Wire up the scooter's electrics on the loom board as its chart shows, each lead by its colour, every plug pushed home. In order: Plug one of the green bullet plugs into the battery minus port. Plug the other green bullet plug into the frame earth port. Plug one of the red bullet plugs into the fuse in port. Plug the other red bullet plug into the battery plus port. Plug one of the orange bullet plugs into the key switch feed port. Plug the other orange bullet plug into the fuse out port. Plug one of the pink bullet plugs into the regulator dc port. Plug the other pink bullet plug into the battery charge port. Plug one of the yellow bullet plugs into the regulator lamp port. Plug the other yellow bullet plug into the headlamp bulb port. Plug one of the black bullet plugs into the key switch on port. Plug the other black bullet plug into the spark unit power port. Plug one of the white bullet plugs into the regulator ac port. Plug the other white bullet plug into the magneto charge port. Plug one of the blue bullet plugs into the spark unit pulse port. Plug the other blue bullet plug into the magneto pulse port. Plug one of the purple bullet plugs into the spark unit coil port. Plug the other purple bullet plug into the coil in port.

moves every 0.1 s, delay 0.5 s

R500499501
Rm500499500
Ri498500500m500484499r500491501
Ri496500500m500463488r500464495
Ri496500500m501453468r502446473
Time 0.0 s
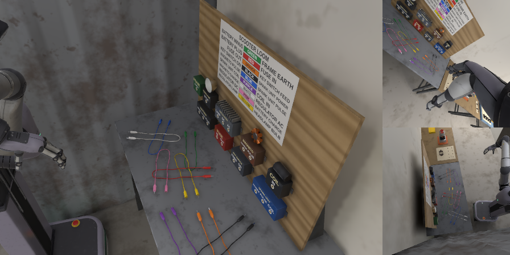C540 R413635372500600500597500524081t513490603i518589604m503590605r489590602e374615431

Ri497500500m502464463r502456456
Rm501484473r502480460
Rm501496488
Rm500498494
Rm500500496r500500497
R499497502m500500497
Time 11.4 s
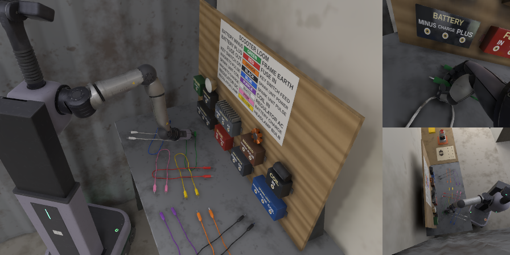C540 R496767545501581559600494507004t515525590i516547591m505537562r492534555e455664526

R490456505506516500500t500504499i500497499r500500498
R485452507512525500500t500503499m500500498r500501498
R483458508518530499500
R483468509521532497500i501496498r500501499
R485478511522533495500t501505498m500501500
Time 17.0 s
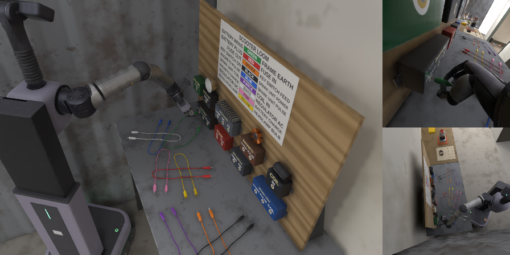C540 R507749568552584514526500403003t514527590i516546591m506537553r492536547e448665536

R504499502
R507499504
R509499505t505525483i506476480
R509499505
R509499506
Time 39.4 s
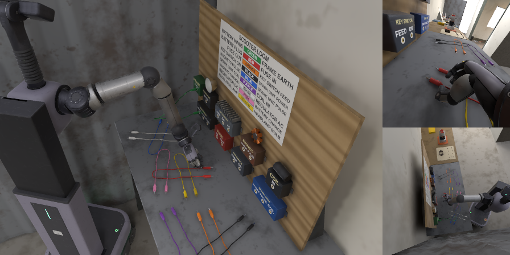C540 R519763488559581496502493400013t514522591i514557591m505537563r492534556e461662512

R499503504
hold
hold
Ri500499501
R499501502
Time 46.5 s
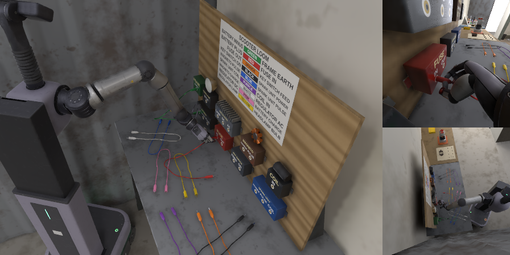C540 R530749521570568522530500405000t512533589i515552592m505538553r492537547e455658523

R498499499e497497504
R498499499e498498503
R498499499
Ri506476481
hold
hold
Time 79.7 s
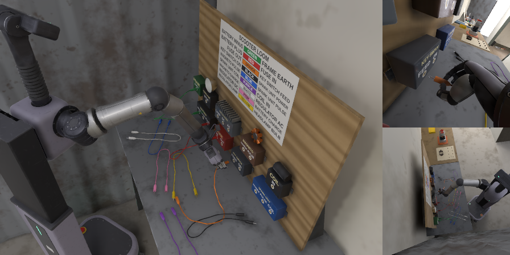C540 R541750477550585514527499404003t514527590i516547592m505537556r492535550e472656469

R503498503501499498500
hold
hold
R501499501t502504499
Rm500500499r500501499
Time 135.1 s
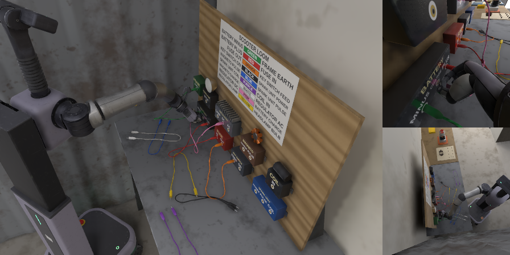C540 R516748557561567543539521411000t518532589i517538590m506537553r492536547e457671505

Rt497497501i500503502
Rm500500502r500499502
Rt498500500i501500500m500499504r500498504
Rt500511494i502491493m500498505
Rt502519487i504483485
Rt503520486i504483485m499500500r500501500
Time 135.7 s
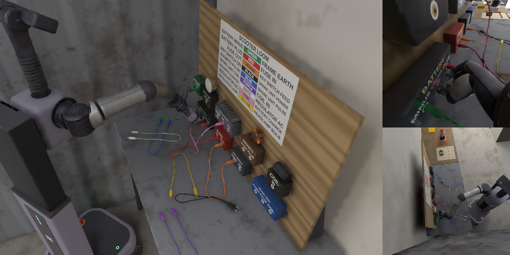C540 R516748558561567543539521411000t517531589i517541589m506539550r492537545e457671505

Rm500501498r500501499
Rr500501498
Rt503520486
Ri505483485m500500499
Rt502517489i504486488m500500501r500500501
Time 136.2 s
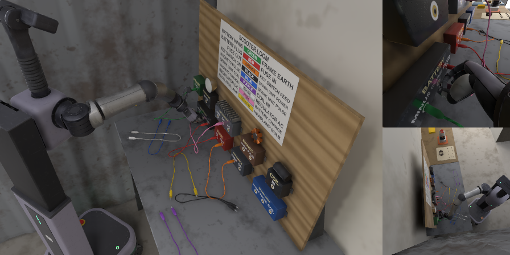C540 R516748558561567543539521411000t516532589i517540589m506538553r492536548e457671505

Rt500506497i501498496m500501503r500499504
Rt499494501i499512502m500498506r500500505
Rt499489502i498517502m499500505r500498506
Rt498488503m499500505r500498505
Rt498491502i498507501m500500504
Rt499497500
Rt500501500
R496500499
R492503499500501499500
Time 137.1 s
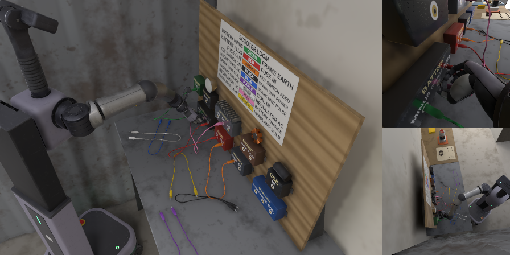C540 R516748557561567543539521411006t516527589i516553591m505537559r492535553e457671505

R489505499500502499500t500501500i500499500
R486507498
R488506498500502500500r500501501
hold
R495502500
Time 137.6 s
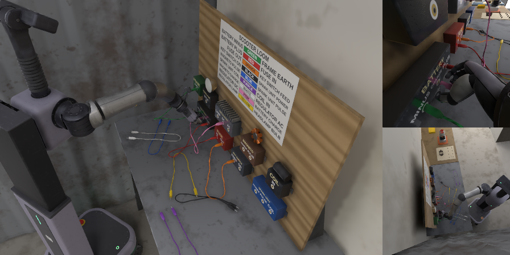C540 R516748557561567543539521411012t514523591i514556592m506537562r492533555e457671505

hold
R498500500
Rm499500501
hold
Rr500499500
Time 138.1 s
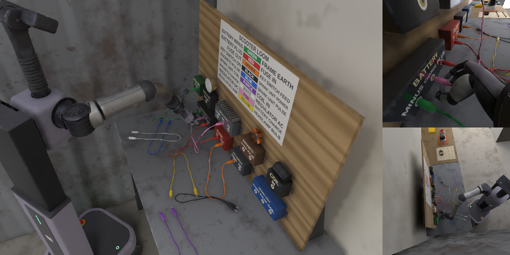C540 R512750557562567541537521410011t514523591i514556592m506537562r492534556e456671506

hold
hold
hold
Rr500500499
hold
Rm501500500
hold
hold
hold
Rr499500501
hold
hold
Rm499500500
Rr500501500
Rr501501500
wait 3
Rr500500501
hold
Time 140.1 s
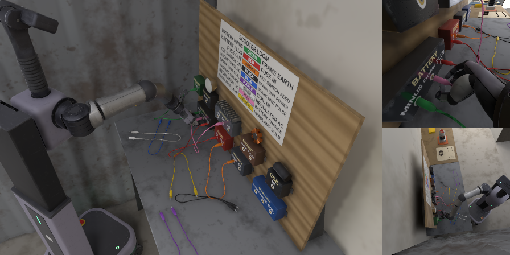C540 R512750557562567541537521410010t514523591i514556592m505537563r492534556e456671506

Rt500505500i500495500
R498498501499500499500r500499500
R497497502i501495500
Rt500498500i501495500
Ri501495500
Ri500494500
Rt501506497i501493496m500500499r500500499
Rt502517491i503485489m501500497r500500498
R499498501t503525485i505479482r500500497
R501498502i505479483m500500497
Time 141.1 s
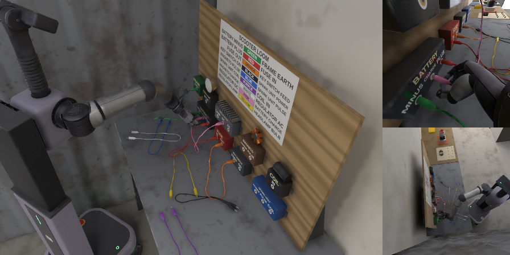C540 R512750557562567541537520410006t514525591i516549592m505537563r492533555e456671507

R503497503t503523486r500500498
R505498504m500500497r500500498
R507498505t504523485i506478482r500500498
R508498506i506477482m500500497r500500498
R509497507
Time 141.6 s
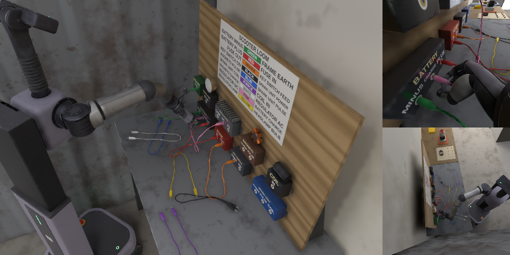C540 R512750557562567541537520409001t515528589i516547591m506537560r492533553e456671507

R510497508t504523485m500500498r500500498
R511497508
Ri506476480m500500498r500501498
hold
hold
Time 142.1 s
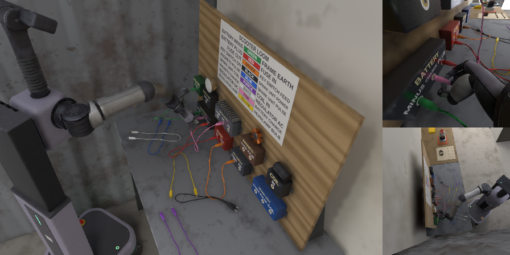C540 R513750558562567540537520409000t514529589i515548592m505537557r492534550e456673507

Rm500500498r500501499
hold
hold
R502498503
R499499500
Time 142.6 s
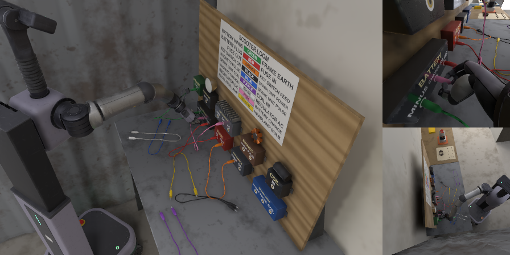C540 R514750558562567540537520409000t512530589i515548592m505538554r492535548e455674508

R498499499
R497500499
hold
R498499499
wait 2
Rt504519489i505479485r500501499
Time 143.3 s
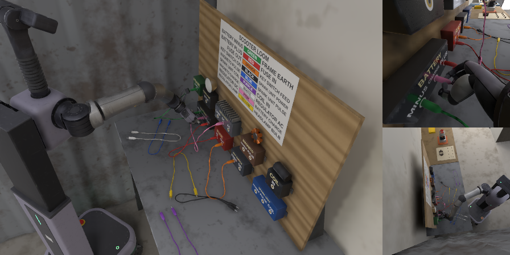C540 R514750558563567541537520409000t513530589i515548592m505538553r492536547e456673507

Rt503515493i504483489m500501499
Rt502511495i503487492
hold
R499498500
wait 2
Rt502510496i503488493m500499502r500500501
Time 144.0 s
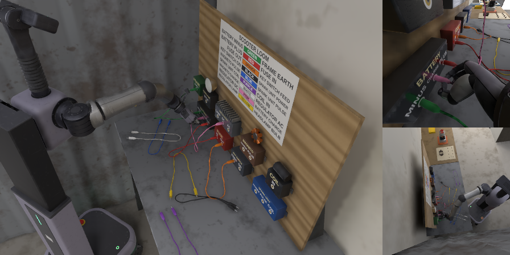C540 R514750558562567541537520409000t514530590i515547593m505538552r492536546e456672507

Rt501503498i501497496m500498505r500499504
Rt501495501i500506498m500500506r500499506
Rt500493501i499509499m500499508r500498508
Rt500493501i499509499m500499508r500498507
R499499500i499506500m500500507r500499506
Rt500499500i500502500m500501506
hold
R498497497m499501504
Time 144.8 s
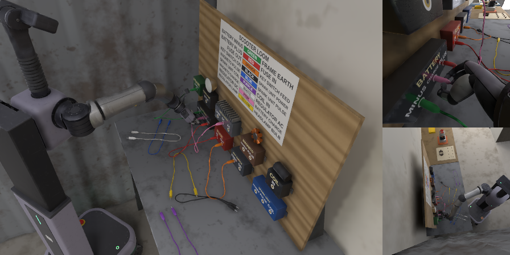C540 R514750558562567541537520410007t514526590i515552591m505537557r492535552e456672507

R494493493i500499500
R487486481499505500500r500499499
R478477464498513501500
R473471449497522503500m500500499r500500498
R473470437496529504500
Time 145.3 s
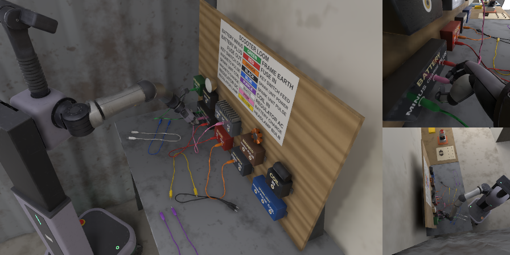C540 R513750558562567541537520410012t514522591i514558591m506536563r492534558e456672507

R476474430495534505500m500500498
R481478427495536506500m500500498
R484481426495538506500
R487483426496538507500
R489486426496539507500m500500499
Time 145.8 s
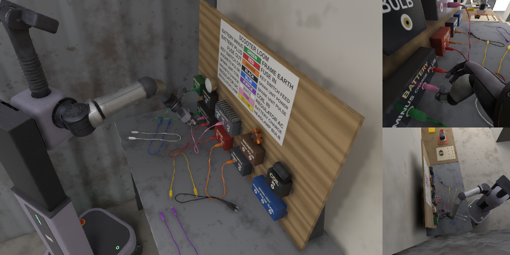C540 R508743547566568531525519405012t514522591i514557591m505537565r492534556e459661500

R491488426497539508500
R493491426498539508500
R495493426499539508500
R497497427500539508500
R499502428500539508500
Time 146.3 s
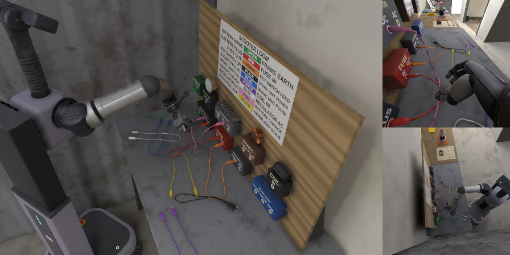C540 R502735518567574495477514404012t514522591i514557591m505537563r492534556e465655487

R502509431501539508500
R506518434502539507500
R510530441503537507500
R514543452503534506500
R516550466502526504500
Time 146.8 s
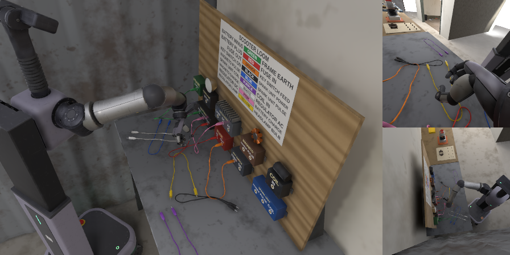C540 R500733489548580464432508427012t514522591i514557591m505537562r492534556e469656467

R516548480501517502500
R512538491501509500500
R507523497
R502511499
hold
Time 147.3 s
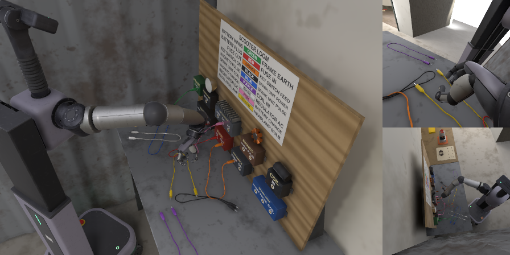C540 R503745464515585450404500472012t514522591i514557591m505537562r492534556e471667458

hold
hold
hold
hold
R502511489
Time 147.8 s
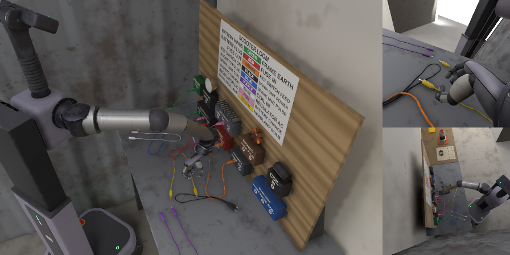C540 R506755462511585449402500480012t514522591i514557591m505537562r492534556e472675464

R504523479500500501500
R504531476
R503530481
R501523489
R500516495
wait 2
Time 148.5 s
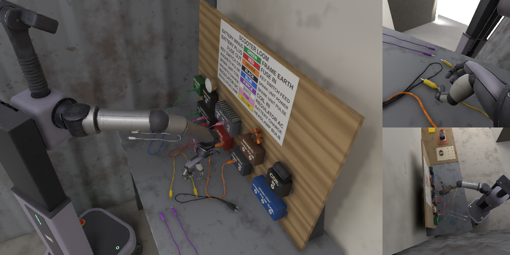C540 R507761457510586449402500480012t514522591i514557591m505537562r492534556e471680465

hold
hold
hold
Rt500504500i500495500
hold
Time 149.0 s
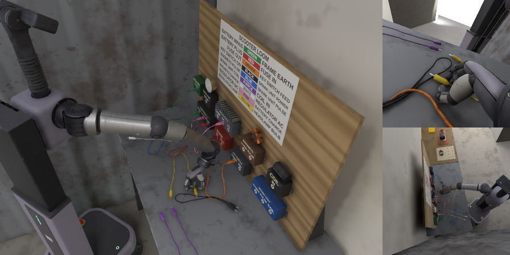C540 R507767454510586449402499480012t514522590i514557591m505537562r492534556e470686467

Rt500504500
Ri501495500
Rt499502500
Rt499498500i500495500
Rt499497500i500495500
Rt499500500i500498499
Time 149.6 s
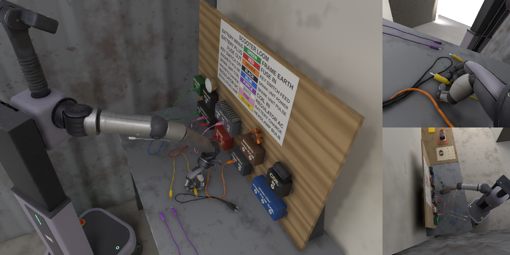C540 R508767454510586449402500480007t515526590i515553591m505536562r492534556e470686467

Rt500508497i501494496m500500498r500500498
Rt501514494i502489493m500500497
R499495500r500500497
R498487501t501507497i501493497m500500497
R497474504500497500500t501506498i499495498r500500498
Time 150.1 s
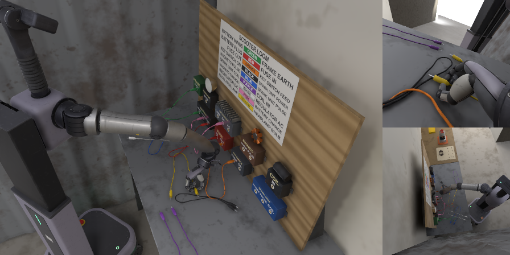C540 R507767454510586449402500480004t515525590i515548591m505536562r492534556e470686467

R496460510500490500500m501500497r500500498
R494449518501483500500r500500498
R491443525501476500500m500500497r500500498
R490441532501471500500i501494496r500500498
R489441536500467500500t501508497i501492496m500500498r500500498
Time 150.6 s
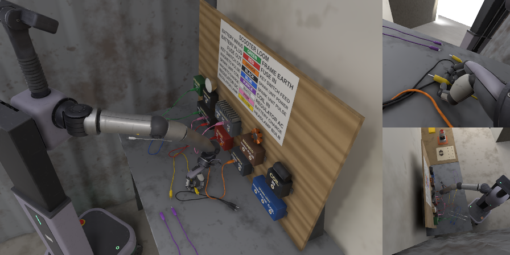C540 R507765455510586449402499479002t514528590i517547591m505536558r492534552e471683466

R489442540500464500500t501509496i502491495m500501498r500501498
R489443543500463500500t501511495i502490494
R490445544501463500500t501512494i501489493r500501499e491461505
R491446545501463501500t502508496i498493496r500501499e487454514
R493449545500462501500t502509495i500492495e485453519
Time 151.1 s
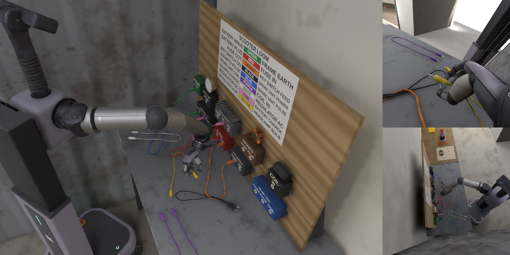C540 R505742466527586457415500447002t515528590i516547591m505537554r492534549e471665457

R495452546500462501500t503511494i501490494e484458517
R498456547500462501500t502512493i501489493r500501499
R502461548500462501500t501508496i500493496
R509468550500462501500t501506497i501494497
R516477551500461500500t501505498i501495498
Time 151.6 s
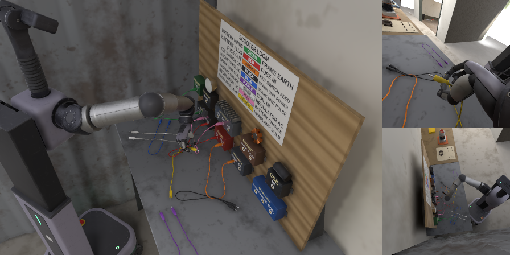C540 R503724482542587474447500415002t514528590i517547591m505538553r492536547e467649459

R527491551500463500500
R538508549500466500500i501495497
R544521543500473500500t500507497i501493496
R543529533500482500500t501509496i502492495
R533527522500489500500t501510495i502491494
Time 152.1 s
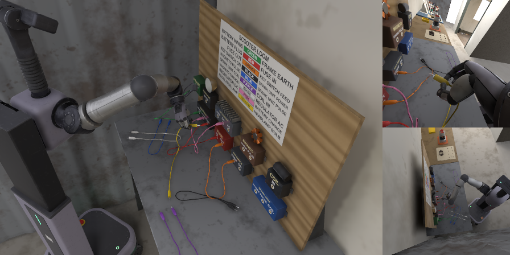C540 R506709503549587500500500400002t515528590i516547591m505538553r492537547e462639464

R520518512501495500500t501512494i502490493
R509509505t501513494i500488493
Rt501512495i500490494
Rt501507497i500493497
Rt501505497i499495497
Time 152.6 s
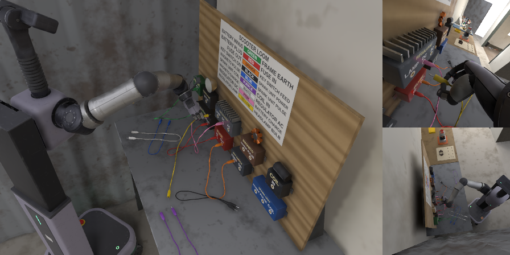C540 R521717517546588513529499404002t515528590i518547591m505538553r492537546e464643474

hold
hold
hold
R502499499499500502500
R505500499498499505500
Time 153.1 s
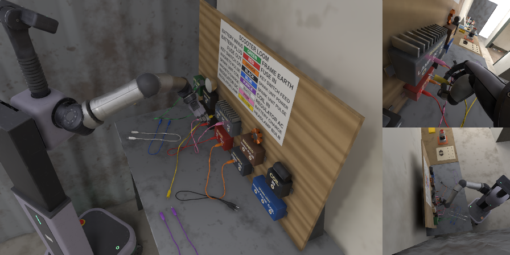C540 R522718518546588514530500405002t514528590i516547591m505537553r492537546e464645476

R507500500
R507499501
R505499502
R504499502
R503499502
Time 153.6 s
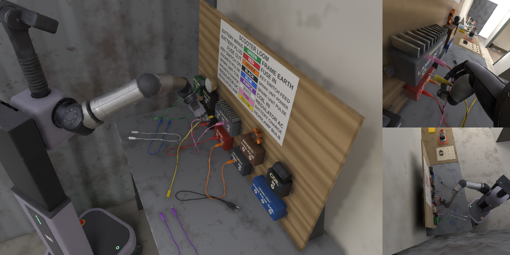C540 R523719518544589514530500405002t514528590i516547591m505537553r492537546e464646476

R503499502
R503498502
R503498502500499499500
R502498502
Rt501506498i501494497
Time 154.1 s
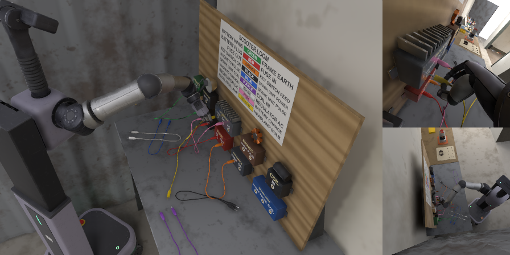C540 R525719519542590513531500405002t514528590i516547591m505538553r492537546e465647478

R501500501500500499500t502508497i502493496
R501500501t502509496i502491495
Rt502511495i502490494
Rt502512495i501489493
Rt502513494i501487492
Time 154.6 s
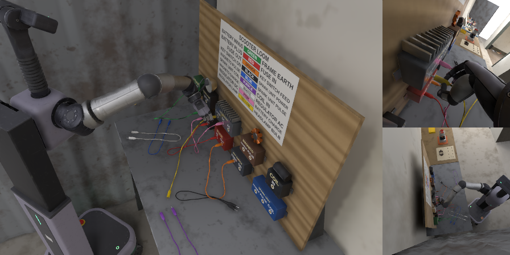C540 R526718519542590514531500405002t514528589i516547591m505538553r492537546e465647478

Rt503513494
hold
R500499501501500498500t503515492i503485490
R500499501503500491500t504521487i504480485
R500500501506500482500t505522486i505480484
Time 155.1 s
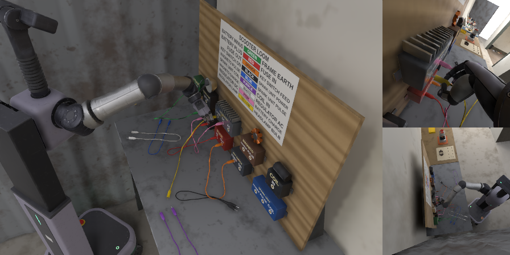C540 R526718519543589514531500405001t513529589i516547591m505537553r492537546e465648478

R499500500508500474500t505523485i505479483
R500500501510499471500
R501499502508499478500
R504499504505499486500
R506498506t506524484i506478482
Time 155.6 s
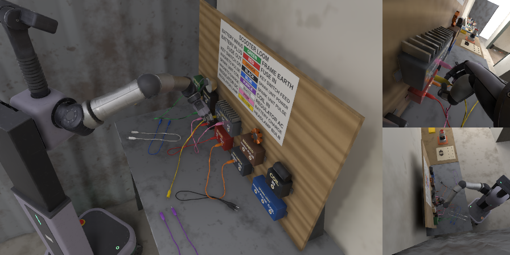C540 R527718519549586516531499405001t513529590i516547591m505537553r492537546e465647478

R508498507501500497500
R508499508
R509499509
R510499509
R511499510
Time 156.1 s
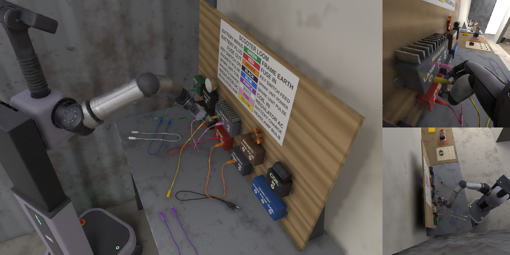C540 R528719520569569523532500405000t512529590i515547592m505537553r492537546e464646479

hold
hold
R506500507
hold
hold
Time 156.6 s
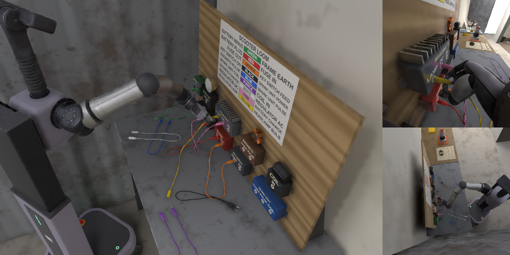C540 R529718521569568522531500405000t510530589i515548592m505537553r492537546e464647481

hold
R502499503
R499499500
R498499499
R497499498
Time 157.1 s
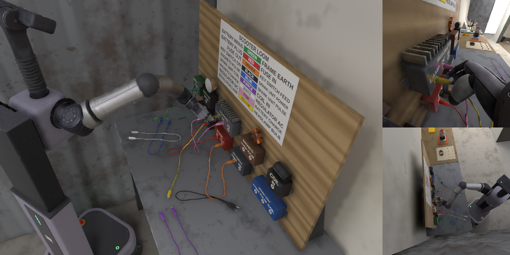C540 R530719521569568522531500405000t510530589i515548592m505537553r492537546e464648481

hold
hold
Rt506522485i505478483
Rt505518489i504481487m500501499
Rt505514492i503485491m500501498r499501499
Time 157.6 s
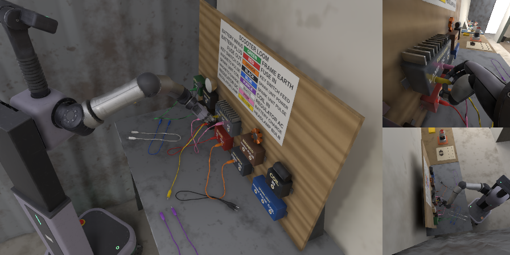C540 R530719521569568523531500405000t511530590i515547592m505537553r492537546e464647480

Rt504512494i502487493r500500499
Rm500499500
Ri502487492m500500501r500500501
hold
hold
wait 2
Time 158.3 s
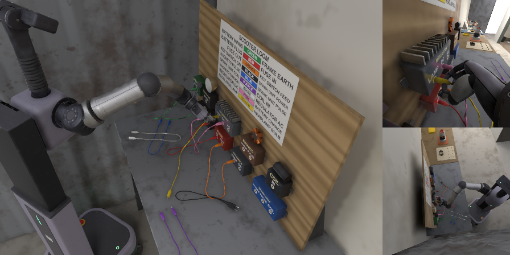C540 R529719520569568523531500405001t512529590i517547592m505538551r492537546e464647479

R499500500t504511494i502489493m500499501r500499501
Rt503504498i500497497m500499504r500498503
Rt502496500i499506499m500499506r500497507
Rt502494501i499510500m500499508r500499506
Rt502493501i499510500r500499506
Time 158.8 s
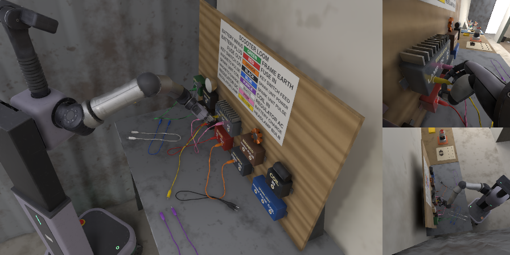C540 R529718520569568523531500405002t512529590i516547592m505538552r491537547e464647479

Ri499506500m500500505r500500505
Rt500498500i500502500r500499504
Rt499500499m500501504r500500503
R496497497i500499500
R489491494500501500500
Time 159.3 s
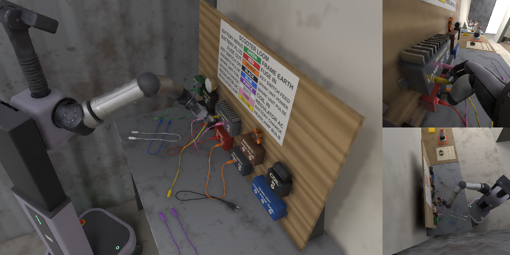C540 R529719520569568523531500405010t515523591i515555592m505536560r491534554e464647479

R477487486500508500500r501500500
R464485478499519501500r500500498
R456489470499529502500m500500499
R454496465498536503500
R456504463498540504500r500500499
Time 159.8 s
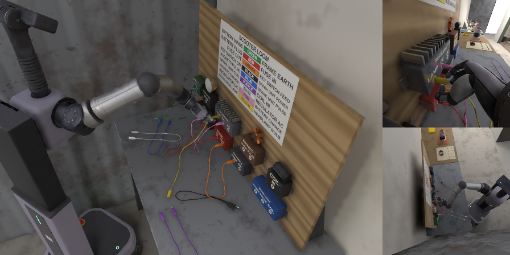C540 R528718520569568523531500405013t514522590i514557591m505536563r491534558e464646479

R460511461498542504500m500500499
R464517461499542504500
R466521461499542504500e507515500
R468524461500542504500e506514499
R470525460500542504500e507515495
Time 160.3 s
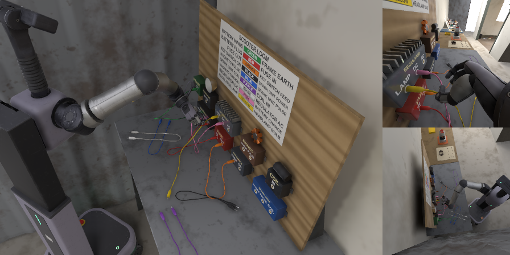C540 R514715508571570498498499400013t514522590i514557591m505537563r491534556e463643477

R472527461501542504500
R474529460501542504500
R476531461502542504500
R477533460502542503500
R478534461503542503500
